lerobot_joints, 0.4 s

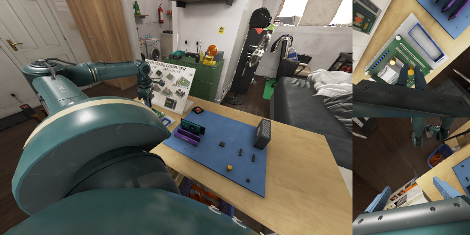R joints 113 67 -81 123 -65 109 -119, 329 -268 296, 1 1 -100, 0 100 1, 110. L joints 73 112 -81 98 96 -82 127, 243 612 123, 0 -1 -100, -64 -77 0, 16. Torso joints 381. Base. Head 57 40. Camera 75 71 498, 42 64 -64, 84 -54 0
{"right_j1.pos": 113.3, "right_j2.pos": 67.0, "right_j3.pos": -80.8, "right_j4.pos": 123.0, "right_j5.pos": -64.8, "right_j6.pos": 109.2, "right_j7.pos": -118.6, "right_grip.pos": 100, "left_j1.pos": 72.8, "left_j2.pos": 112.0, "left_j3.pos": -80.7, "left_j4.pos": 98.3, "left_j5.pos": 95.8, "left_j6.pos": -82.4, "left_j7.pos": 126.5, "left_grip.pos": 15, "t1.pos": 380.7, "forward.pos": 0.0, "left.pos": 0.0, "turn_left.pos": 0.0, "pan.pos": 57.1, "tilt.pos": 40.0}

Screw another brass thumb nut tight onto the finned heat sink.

{"right_j1.pos": 113.3, "right_j2.pos": 67.1, "right_j3.pos": -80.9, "right_j4.pos": 123.1, "right_j5.pos": -64.8, "right_j6.pos": 109.2, "right_j7.pos": -118.7, "right_grip.pos": 100, "left_j1.pos": 71.1, "left_j2.pos": 110.5, "left_j3.pos": -85.7, "left_j4.pos": 89.3, "left_j5.pos": 97.0, "left_j6.pos": -76.4, "left_j7.pos": 123.2, "left_grip.pos": 0, "t1.pos": 380.5, "forward.pos": -0.1, "left.pos": -0.1, "turn_left.pos": 0.0, "pan.pos": 57.1, "tilt.pos": 40.0}
